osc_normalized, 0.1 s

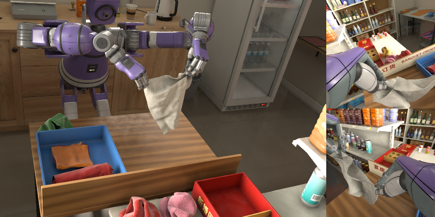R 565 75 319, -15 55 -82, 94 33 5, 0, tips 14 43 125, 22 51 126, 3 49 125, -13 47 122. L 587 246 368, 4 -33 -94, -100 5 -6, 0, tips 13 -36 125, 18 -50 125, 4 -48 125, -12 -47 122. Base. Camera 1634 -404 927, -75 41 -52, 39 91 16

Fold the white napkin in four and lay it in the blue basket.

[-0.019, -0.007, 0.049, -0.078, -0.029, 0.009, 1.00, 0.000, 0.000, 0.000, 0.000, 0.000, 0.000, 0.000, 0.000, 0.000, 0.000, 0.000, 0.000, -0.017, 0.006, -0.013, -0.043, 0.000, -0.029, 1.00, 0.000, 0.000, 0.000, 0.000, 0.000, 0.000, 0.000, 0.000, 0.000, 0.000, 0.000, 0.000, 0.000, 0.000, 0.000]
